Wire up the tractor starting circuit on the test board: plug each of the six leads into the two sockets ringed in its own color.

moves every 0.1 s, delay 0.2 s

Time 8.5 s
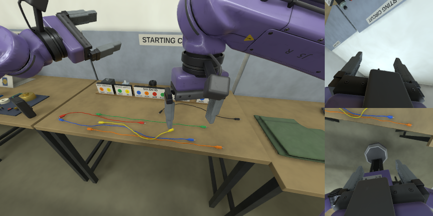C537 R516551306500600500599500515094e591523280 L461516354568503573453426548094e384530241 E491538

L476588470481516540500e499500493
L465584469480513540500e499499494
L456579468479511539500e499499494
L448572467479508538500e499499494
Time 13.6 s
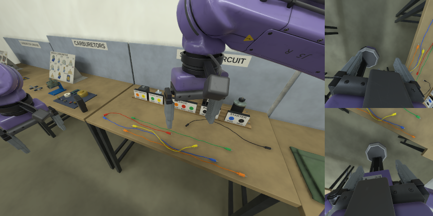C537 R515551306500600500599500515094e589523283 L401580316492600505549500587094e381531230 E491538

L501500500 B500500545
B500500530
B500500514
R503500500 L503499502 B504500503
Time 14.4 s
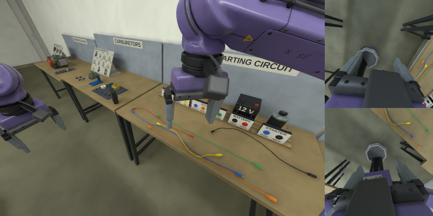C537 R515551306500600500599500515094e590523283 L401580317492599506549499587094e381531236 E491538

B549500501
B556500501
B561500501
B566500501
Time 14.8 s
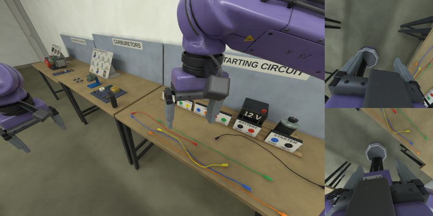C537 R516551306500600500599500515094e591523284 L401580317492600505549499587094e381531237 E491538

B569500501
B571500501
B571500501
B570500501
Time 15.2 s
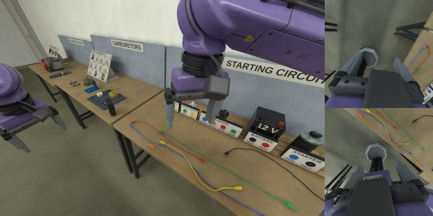C537 R516551306500600500599500515094e590523284 L401580317492600505549500587094e381531237 E491538

B567500501
B563500501
B557500501
B550500501
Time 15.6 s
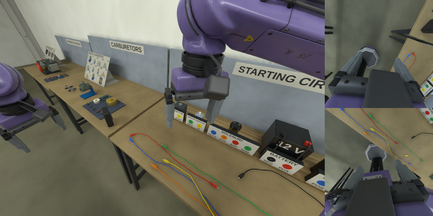C537 R516552306500600500599500515094e591523283 L401580316492600505549500587094e381530236 E491538

B542500501
B533500501
B524500500
B514500500
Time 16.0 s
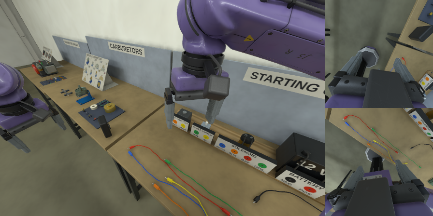C537 R516552306500600500599500515094e591522281 L401581316492600505549500587094e381530234 E491538

B505500499
B500500493
B499500482
B500500470
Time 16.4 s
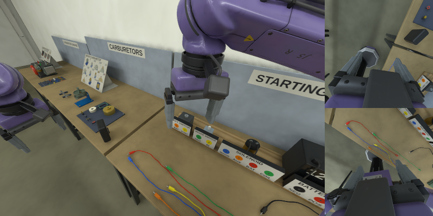C537 R516552306500600500599500515094e591523279 L401580316492600505549500587094e382530233 E491538

R502500502 L502500502 B500500460
B500500451
L502500502 B500500443
B500500435
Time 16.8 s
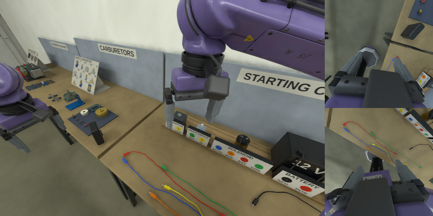C537 R516551306500600500599500515094e593523278 L401580317492600505549500587094e382530236 E491538

B500500429
R501500499 L501500500 B500500424
L501500501 B500500421
B500500418
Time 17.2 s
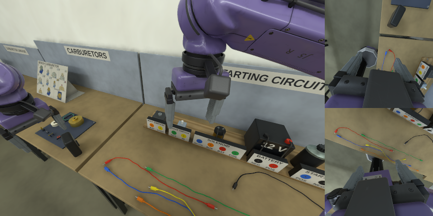C537 R516551306500600500599500515094e593523278 L401580317492600505549500587094e382530237 E491538

B500500417
B500500417
B500500420
B500500423
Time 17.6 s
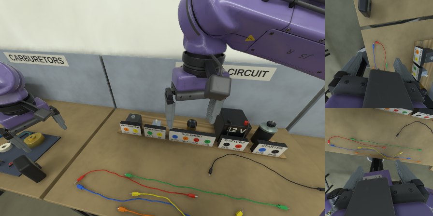C537 R516551306500600500599500515094e593523277 L401580317492600505549500587094e382530237 E491538

B500500428
B500500433
B500500441
B500500449
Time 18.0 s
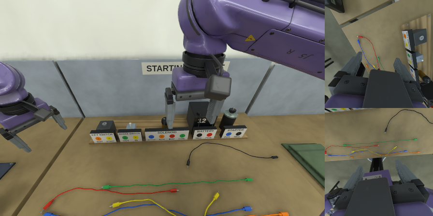C537 R516551306500600500599500515094e593523278 L401580317492600505549500587094e382530237 E491538

L499500499 B500500459
B500500469
B500500479
R498500500 L499500499 B500500490
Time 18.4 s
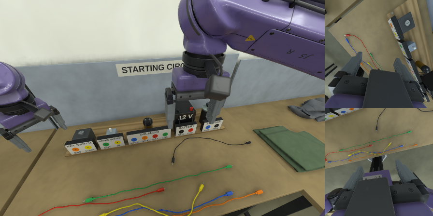C537 R516551306500600500599500515094e592523279 L401580317491600505549500587094e381530235 E491538

L499500498
hold
L499500499
hold
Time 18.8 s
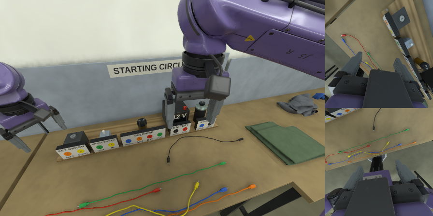C537 R516551306500600500599500515094e591523280 L401580317492600505549500587094e381530233 E491538

hold
hold
E503511
E508533
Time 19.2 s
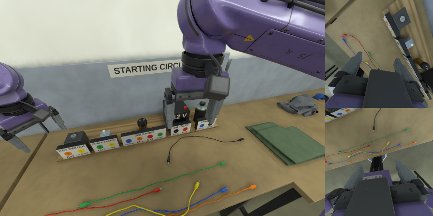C537 R516551306500600500599500515094e591523280 L401580317492600505549500587094e381530233 E491538

E513555
E515562
E511547
hold
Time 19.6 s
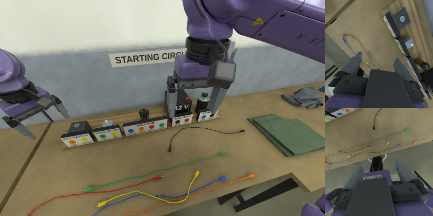C545 R518549307500600500599500512094e593520279 L404578321492600505552500585094e382528239 E493545

hold
hold
hold
hold
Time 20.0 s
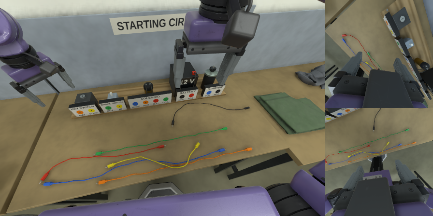C552 R520547308500600500600500509094e594518278 L407575326492600506555500584094e382525244 E495553

hold
B500500499
B500500490
B500500474
R501500500 B500500460
L503500501 B500500457
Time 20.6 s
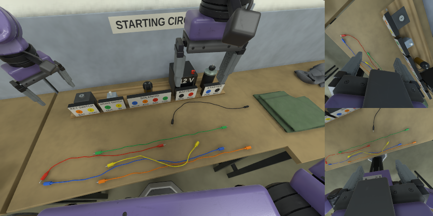C552 R520547308500600500600500509094e595518278 L407576326492600506555499584094e382526244 E495553

B500500468
L501500500
L497500498
hold
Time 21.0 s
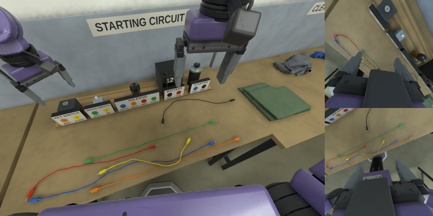C552 R520547308500600500600500509094e593518278 L407575326492599505555500584094e381525244 E495553

hold
hold
hold
hold
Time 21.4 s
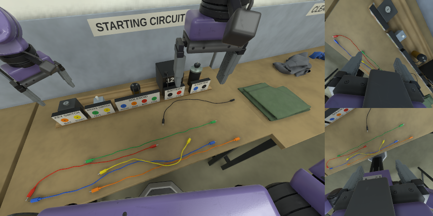C552 R520547308500600500600500509094e594518278 L407576326492600506555500584094e382526244 E495553

L500500500
L499500500
hold
hold
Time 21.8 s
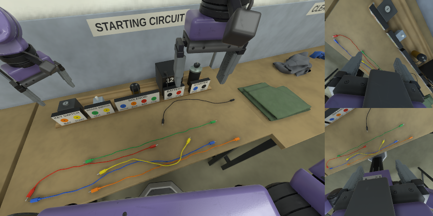C552 R520547308500600500600500509094e594518278 L407576326492600506555500584094e382526244 E495553

hold
hold
R500497500 L500497500
R499495500e500496500 L499496500e500496500
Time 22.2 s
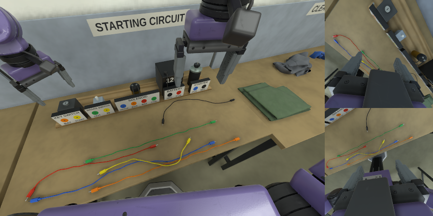C552 R520547308500600500600500509094e594518278 L406575326492600506555500584094e382525244 E495553

Re500495500 L500495500
hold
hold
hold
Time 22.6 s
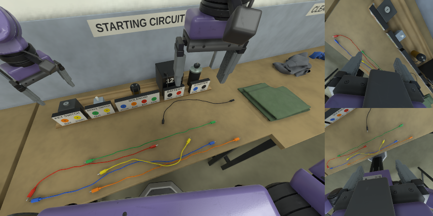C552 R520546308500600500600500509094e594518278 L407575326492600506555500584094e382525244 E495553

hold
R508506505500501500486 L509505501500502500486e498504505
R516513511500501500472 L518510503500504500472e496508511
R523519518500503500500 L526514504500511500500e492515517
R527523522500505500486 L529515506500518500486e490519520
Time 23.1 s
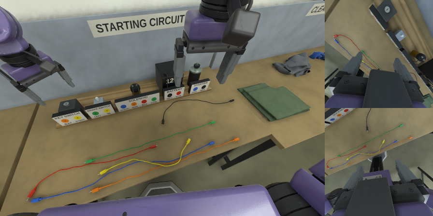C552 R521547309500600500600500509069e596519278 L408576326492600506555500583067e382526245 E495553

R528524523501508500500 L530515506500526500500e491519519
R528524522501510500486 L529515506500531500486e495515518
R527524521501511500500 L529515505500534500500e498511516
R528524521501511500486 L529515505500536500486e499510516
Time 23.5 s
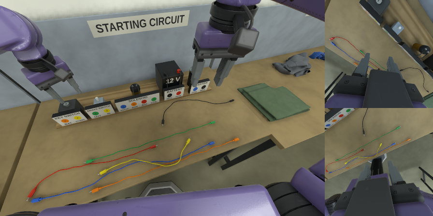C552 R529554315500600500600500503040e602525279 L416581328493600507571500571040e379532251 E495553

R528524522501511500500 L531515505500537499500
R528525523501511499500 L531516505500537499500
R528525523501511499500 L531516505500537499500
R528525522501511499500 L530515505500537500500
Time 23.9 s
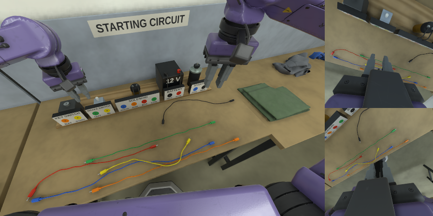C552 R538562322500600501600500491024e607530280 L426585329496600509592500538024e379534257 E495553

R528524522501511500500 L530515505500537500500e504509520
R528524522501511500500 L530515505501537500500
R528524522501511500500e513520501 L530516505500536499500
R528524522501511499500e512520501 L530516505500536499500
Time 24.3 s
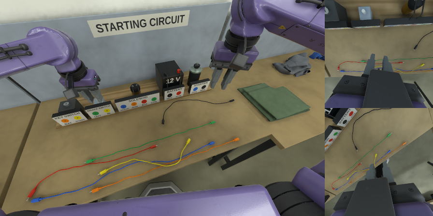C552 R548571330500600502597500477024e612536279 L437591331500600509600500494024e381536263 E495553

R528524522501511499500 L530516504500536499500
R528524522501511499500 L530515504500537500500
R528524522501511500500 L530515504501537500500
R528524521501511500500 L530515504501537500500e511511523
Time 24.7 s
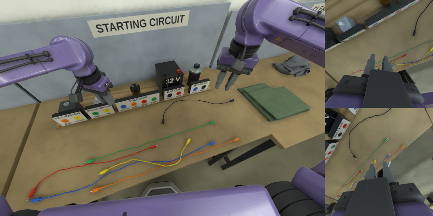C552 R555578336501600503595500467024e615542279 L445596332504600508592500460024e383539270 E495553

R529525522501511500500 L530515504500537499500e511513523
R528524522501511499500 L529516504500537500500e512515524
R528524522501511499500 L529516504500537499500
R528524522501511499500 L529516504500536500500
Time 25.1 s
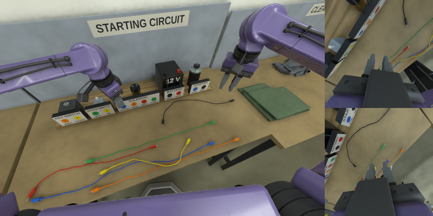C552 R564585343501600503590500456024e618547279 L454600334507600506568500427024e387542277 E495553

R528524522501511499500 L530515504500536499500
R528524522502511499500 L530515504500536500500
R528524522502511499500 L530515504500537499500e519516523
R528525522501511499500 L529515504501537500500e519517522
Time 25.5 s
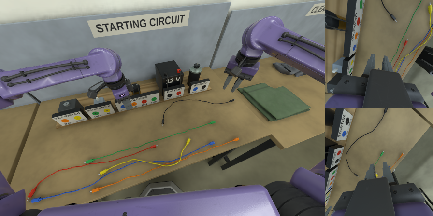C552 R573593350503600504584500446024e619550280 L463605335509600503535499406024e392546284 E495553

R528524522501511499500 L529516504501537499500e520519522
R528524522501511499500 L529516504501537500500e520518520
R528524522501511500500 L529516504500537499500e523518520
R529525521501511500500 L529515504500537500500e524519519
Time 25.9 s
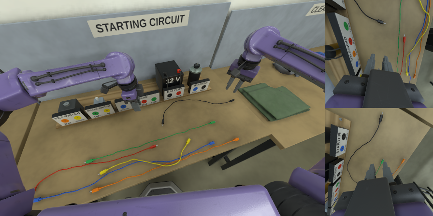C552 R582601358504600504577500436024e619552281 L473610337510600499495500400024e399552291 E495553

R529524521501511499500 L529515504500536500500
R528524522501511499500 L529516504500536500500
R528524522501511499500 L528517504500536500500
R527524522501511499500 L527518504500537499500
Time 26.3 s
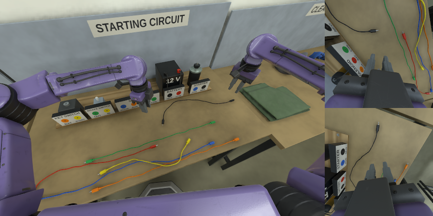C552 R591608364505600504568500427024e618554284 L482615338508600495456499410024e407557297 E495553

R527525521501511499500e494510512 L525520503501537499500e526523513
R526527520501511499500 L523522503501537499500e525527512
R524530518501511499500 L521524503501537499500
R522532517501511499500 L519526503500536500500
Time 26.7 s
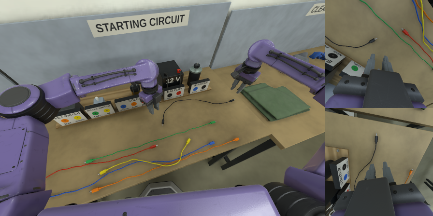C552 R599616371506600504559500419024e615557288 L490621339506599492424499435024e415564302 E495553

R519535514501511499500 L516528502500536500500
R516537512501510499500 L513530501500536500500
R512539509501510499500 L509531501500534500500e515528502
R508539506501509499500 L506531501500531500500
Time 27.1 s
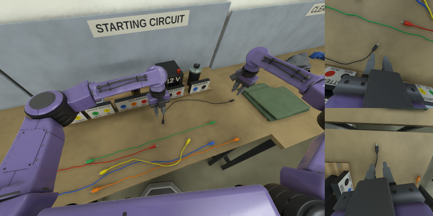C552 R606626377508600503549499413024e612561292 L496629340503599490405500469024e423571304 E495553

R505535503501507499500e496515507 L503529500500524499500
R502528501501505499500e498513504 L501524500501517499500
R501517501 L500516500501510500500
L500508500501505500500
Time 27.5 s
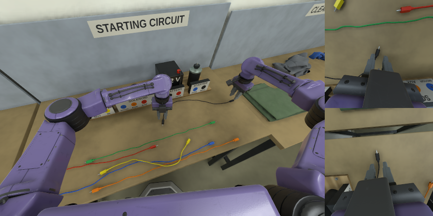C552 R609639379509600503540500409024e610565295 L498639340500599489400500501024e426580304 E495553

hold
hold
hold
hold
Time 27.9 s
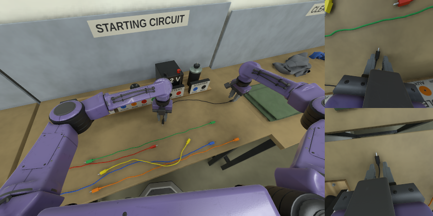C552 R609642379509599504539500408024e610566296 L498642341499600490400500508024e426581304 E495553

R505506503 L501504499
R510512507499500500500 L503509499
R514517510 L504513498
R515520511499500499500 L504515499501499500500
R511521508 L502516499
